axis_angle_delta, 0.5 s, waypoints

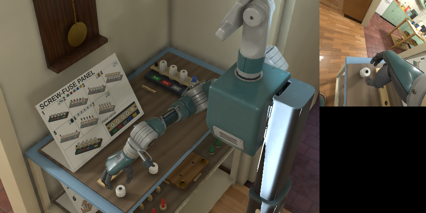R 347 274 82, 0 -1 -100, 55 84 -1, 48, tips 15 16 124, 24 78 125, 6 78 125, -10 40 66, -21 39 59. Base. Camera -354 931 1309, 46 -58 -67, -79 -62 0

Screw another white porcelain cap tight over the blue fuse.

position: -0.3 -0.1 -3.3; rotation: 0.65 -0.12 0.75 0.7; thumb: 0.0 0.0 0.0; index: 0.0 -0.1 0.0; middle: 0.0 -0.1 0.0; ring: 0.0 0.0 -0.1; little: 0.0 0.0 0.0
base: 0.0 0.0 0.0
